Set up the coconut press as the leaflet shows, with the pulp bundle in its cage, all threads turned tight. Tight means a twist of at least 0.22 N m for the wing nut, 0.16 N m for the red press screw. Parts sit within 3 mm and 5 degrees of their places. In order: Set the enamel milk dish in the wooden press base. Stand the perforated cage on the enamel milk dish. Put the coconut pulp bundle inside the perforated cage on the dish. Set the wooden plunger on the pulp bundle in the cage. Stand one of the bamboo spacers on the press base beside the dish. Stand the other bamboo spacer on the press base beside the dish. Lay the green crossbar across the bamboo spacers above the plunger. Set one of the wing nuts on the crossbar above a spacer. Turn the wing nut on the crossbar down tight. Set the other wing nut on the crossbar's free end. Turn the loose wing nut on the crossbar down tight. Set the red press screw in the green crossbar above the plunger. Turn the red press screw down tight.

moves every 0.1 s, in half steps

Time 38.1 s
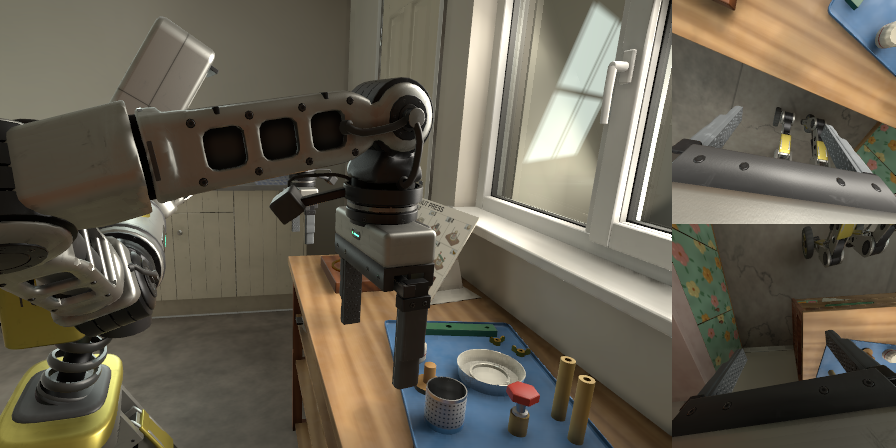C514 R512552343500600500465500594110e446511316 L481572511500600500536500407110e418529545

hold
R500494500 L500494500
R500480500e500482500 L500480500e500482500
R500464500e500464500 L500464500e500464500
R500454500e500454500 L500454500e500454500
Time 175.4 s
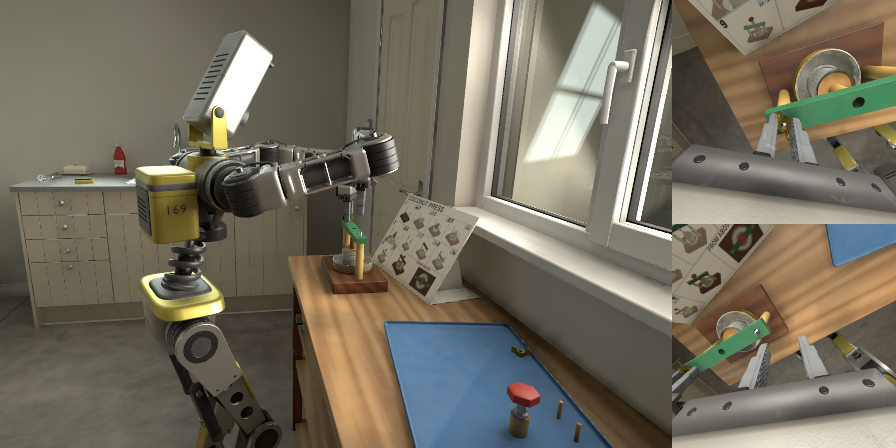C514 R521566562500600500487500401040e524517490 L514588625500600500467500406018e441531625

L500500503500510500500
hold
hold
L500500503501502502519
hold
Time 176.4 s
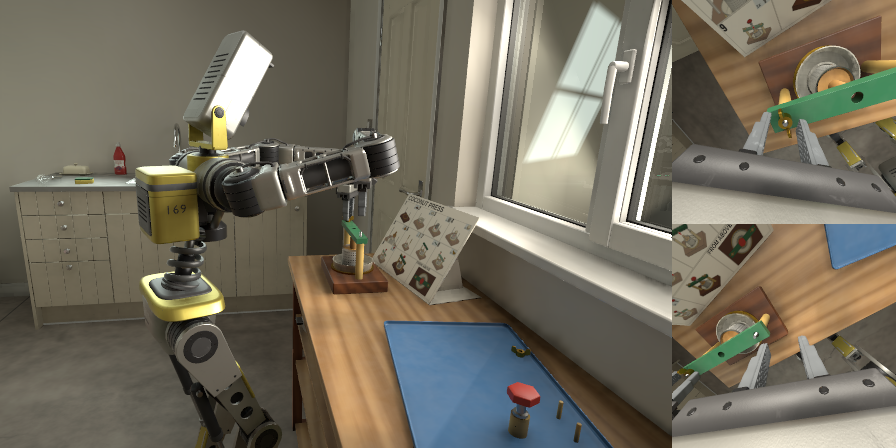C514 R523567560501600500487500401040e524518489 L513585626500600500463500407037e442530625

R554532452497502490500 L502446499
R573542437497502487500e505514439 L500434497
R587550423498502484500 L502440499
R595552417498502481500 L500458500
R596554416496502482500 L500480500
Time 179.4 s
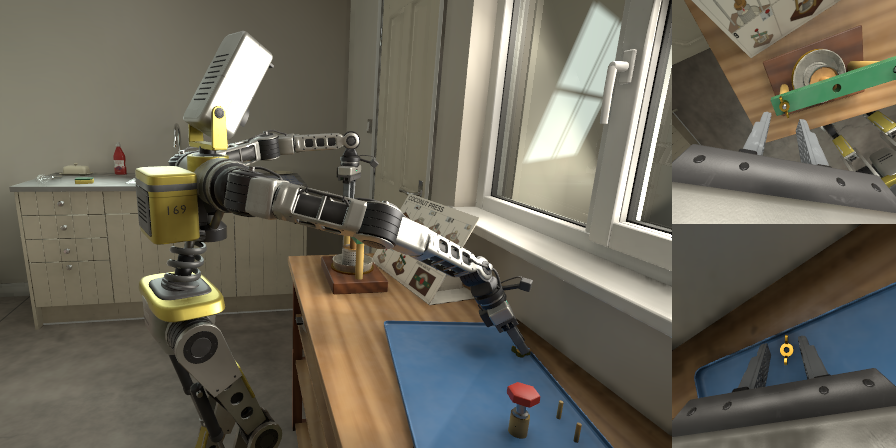C514 R616628480558581488481500402040e524550461 L514571626499600500463500407037e442524623

R500528500
hold
R500504500
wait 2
R498500501501500502460
hold
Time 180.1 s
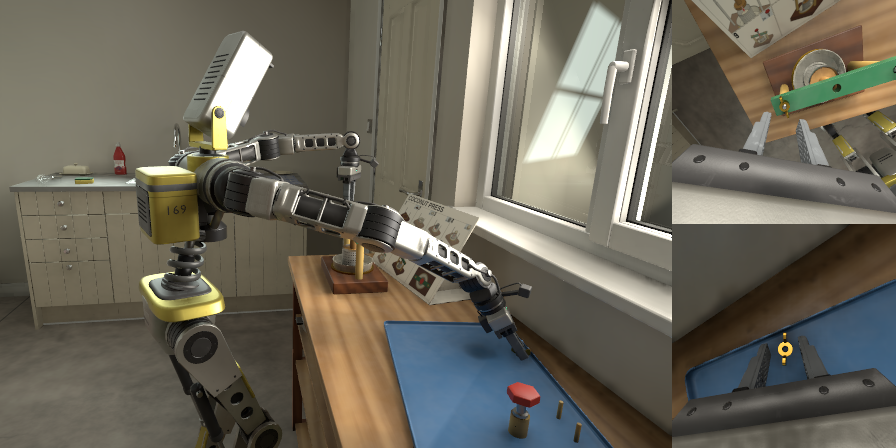C514 R616630480558581489481500402028e524553463 L514571626499600500463500407037e442524623

hold
hold
R500492500
R500480500
R492468509500498500500
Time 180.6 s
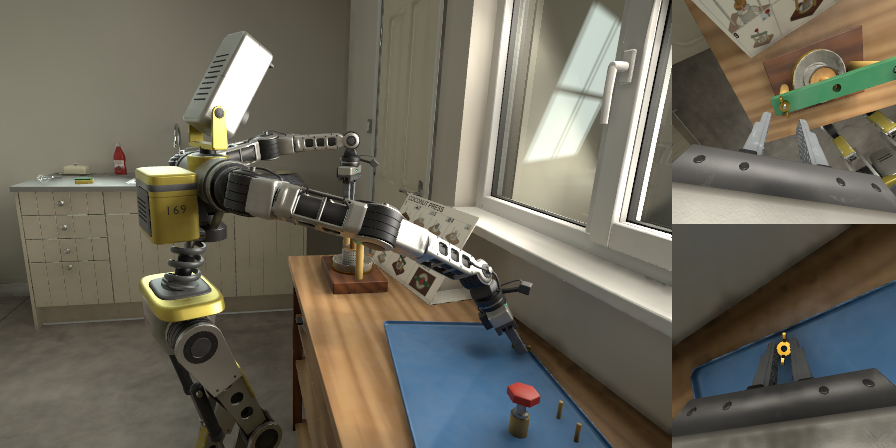C514 R616627480557581489481500402017e524551462 L514571626499600500463500407037e442524623

R477460526498492501500
R456454548498486504500
R437450565499480506500e490458459
R426448577501476507500e489458463 Le497492500
R419448585499472508500
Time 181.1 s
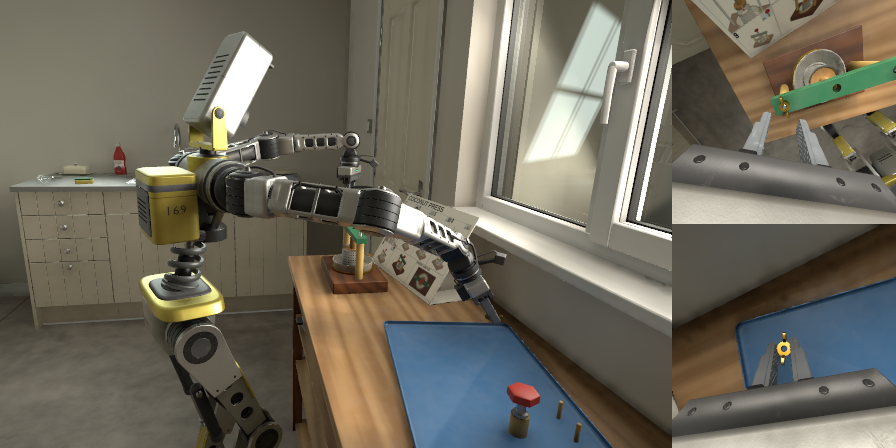C514 R601614496555583498498499400017e522542452 L514571626500600500463500407037e442523623

R417448589501472507500
R417452589501472507500
R417452589499472506500
R416452590501470504500
R414454591502470503500e504480512
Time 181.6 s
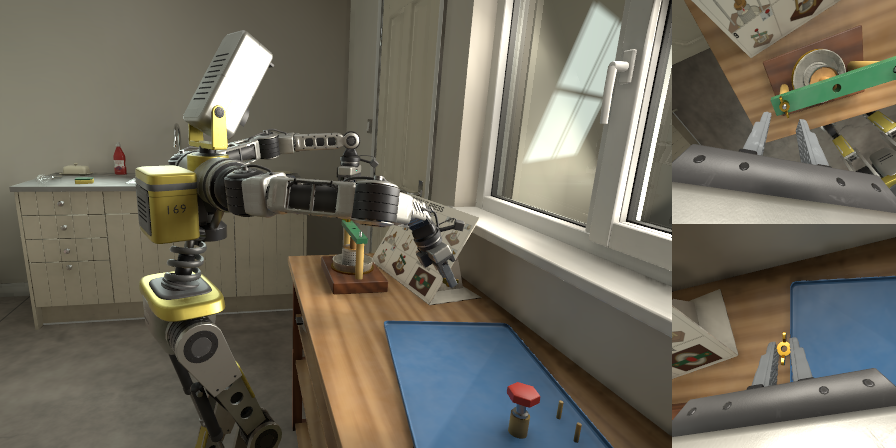C514 R578601519550586512525499403017e521536449 L514571626499600500463500407037e442523623

R416456590502470503500e507474518
R416456590501472502500
R414456588501472502500
R416454590502470499500
R416456590503470498500
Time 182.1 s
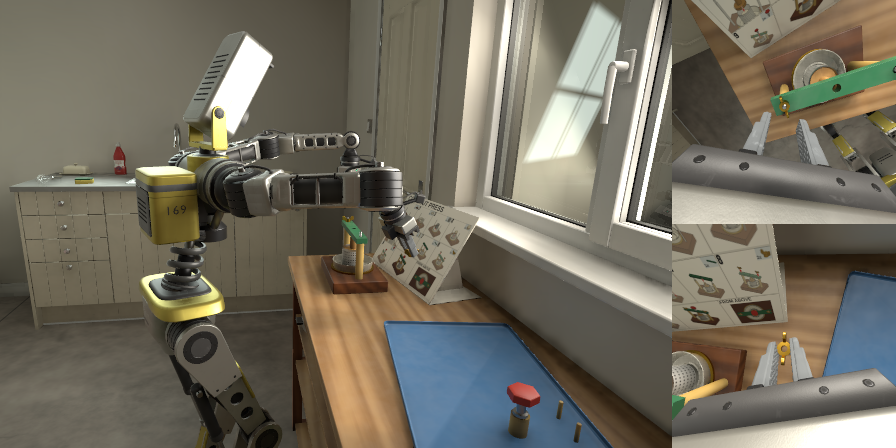C514 R555589543545585526550500413017e523531457 L514571626499600500463500407037e442523623

R416458590503470498500
R416460590503472498500e512472560
R414462588503472498500
R416466587505472496500
R424472581503474495500
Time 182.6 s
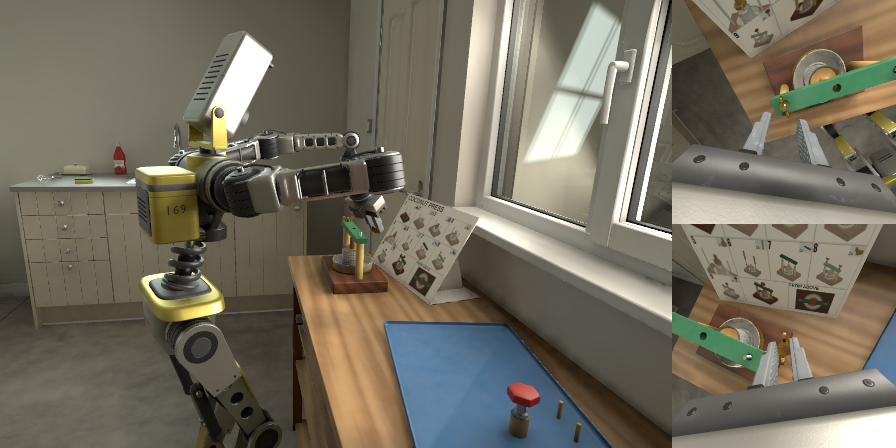C514 R532579567539583540571501429017e526525473 L514571626499600500463500407037e442523623

R437482568503478495500
R453494550505484496500
R471506531503490498500
R486510514
R495506504500498500500
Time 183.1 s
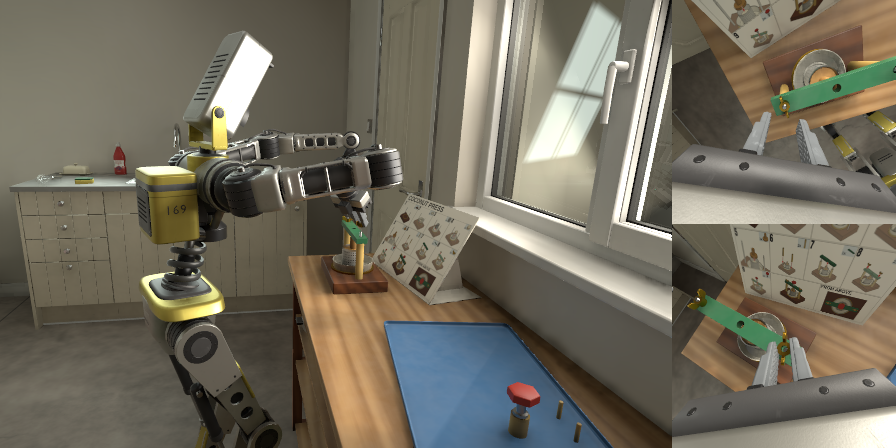C514 R523579577537581546578500437017e526524484 L514571626499600500463500407037e442523623

R498502501
hold
hold
hold
R500510500
R500518500
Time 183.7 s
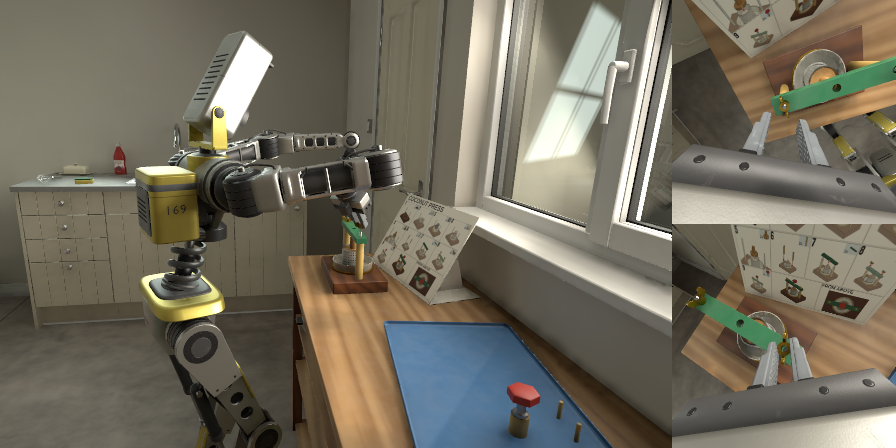C514 R523580577537581546578500437017e526524485 L514571626500600500463500407037e442523623

R500518500
R500512500
R498508501
hold
R499500498
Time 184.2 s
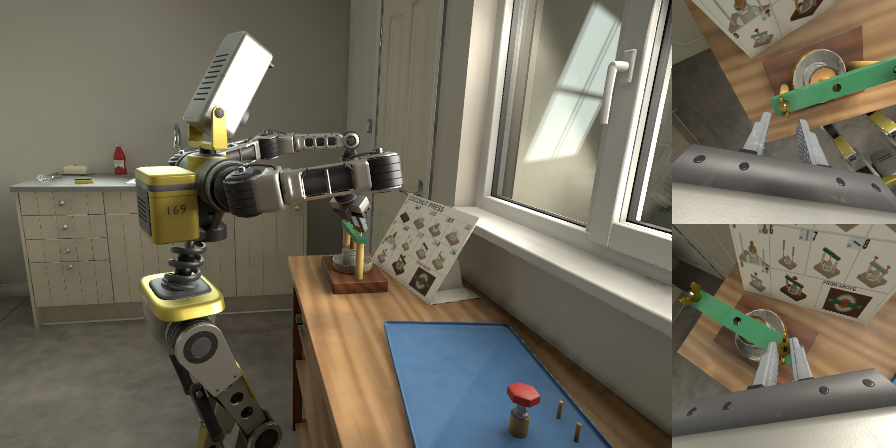C514 R523583577537581546578500438017e527526485 L514571626499600500463500407037e442523623

R500500497
R503500498
hold
R501502502
R501502504
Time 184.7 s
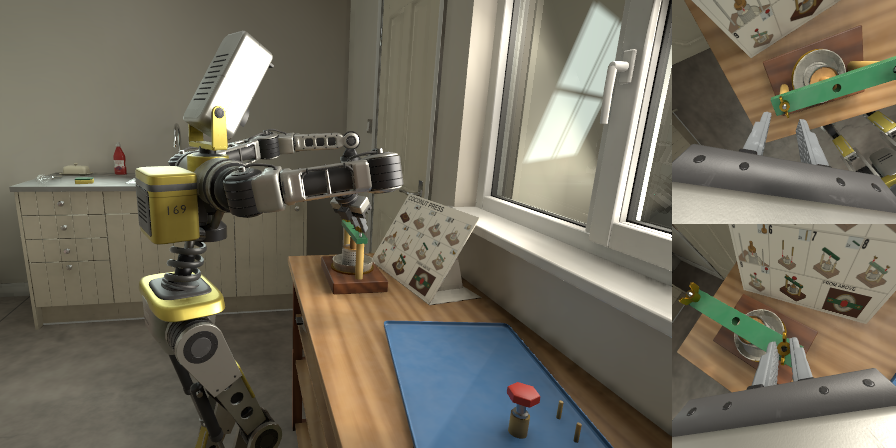C514 R523583577537581546578500437017e527526485 L514571626499600500463500407037e442523623

R500502503
R498502501
R497510500
R499516498e500502503
R502512499
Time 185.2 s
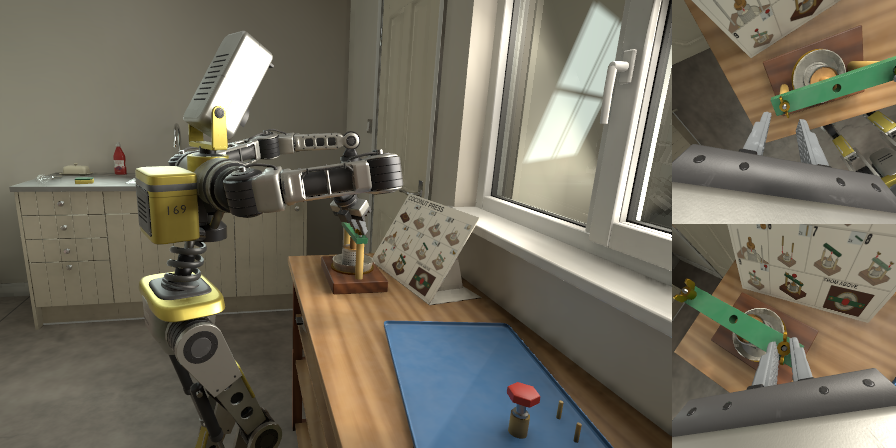C514 R523585577537581546578500438017e527527485 L514571626499600500463500407037e442523623

R500504500
hold
hold
R500502500501500502533 L487498513500514500500
R500500500 L471494528500530500500
R501488502 L451490547500550500500
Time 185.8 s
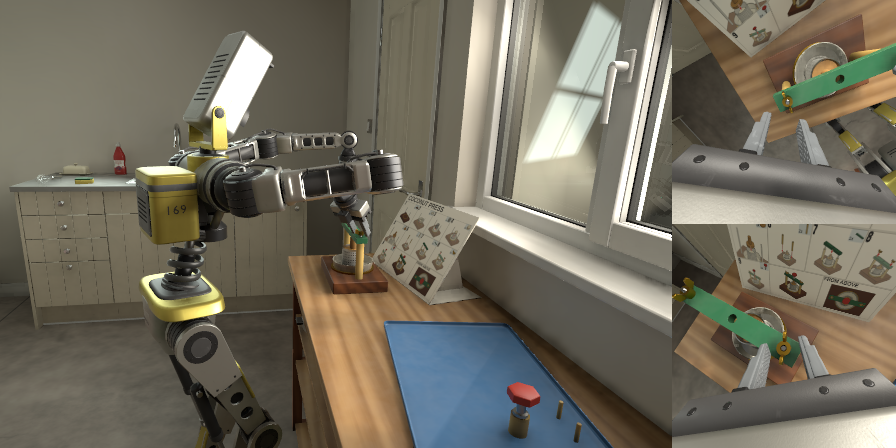C514 R523585577536581546578500437041e527527485 L512571627499600500457500410037e439523626

R501474502 L436488561500570500500
R500464500498500501500 L423486574500582500500e426494551
R500464500494500502500 L419484578500586500500e422494547
R500474500485498510500 L427486569500578500500e432496536
R500488500472498520500 L441490555500566500500
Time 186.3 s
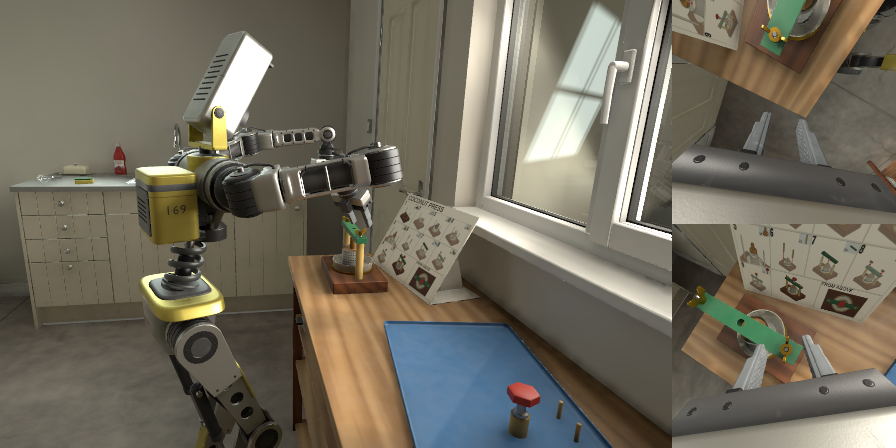C514 R523578577533585542578500438050e526522486 L491567647500600500407500463037e420522638

R502498499461496528500 L460494540500546500500
R499504498455494533500 L474496526500530500500
R496506498458494534500 L487498513
R495506497464496529500 L498498504500504500500
R498502497473498521500
